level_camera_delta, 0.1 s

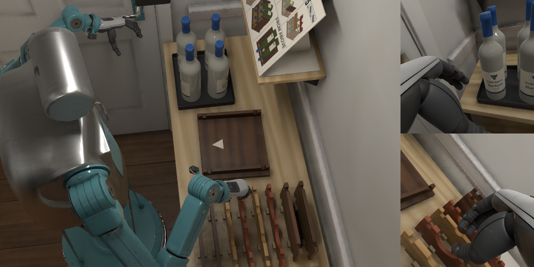R 102 1480 548, 0 100 0, 94 0 33, 23, tips 15 28 124, 24 66 125, 7 66 125. L -260 1459 1126, 42 87 -26, -71 14 -69, 87, tips 15 4 124, 21 -98 126, 4 -98 125. Base. Camera 1671, 0 89 46, 100 0 0

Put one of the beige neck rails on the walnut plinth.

R503504498500501500501t500500500i500500501m500500500 L502504498499499499501t500500501i500500500m500501500 B500500500
